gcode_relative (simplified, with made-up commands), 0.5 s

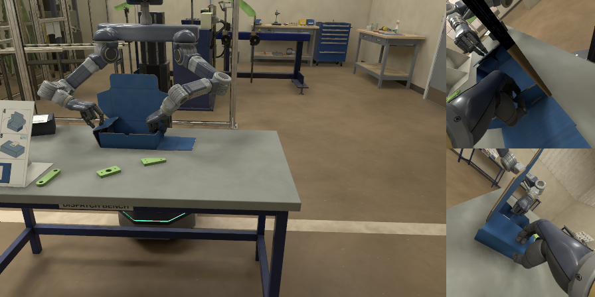R 512 -142 90, 2 39 -92, 5 92 39, 25, tips 15 26 125, 23 65 125, 7 67 125, -10 40 66, -21 39 60. L 481 120 34, -10 0 -100, 18 98 -2, 0, tips 18 -36 105, 19 -50 107, 6 -45 62, -10 -42 56, -22 -42 51. Base. Camera 1939 432 601, -92 -1 -40, -2 100 2

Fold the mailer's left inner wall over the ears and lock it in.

T1 G91 G1 X1.9 Y22.7 Z-20.0 A0.0 B0.0 C0.0 S27.5
T1 M100 (index) 0.6 0.2 0.4
T1 M100 (middle) -1.1 1.0 0.7
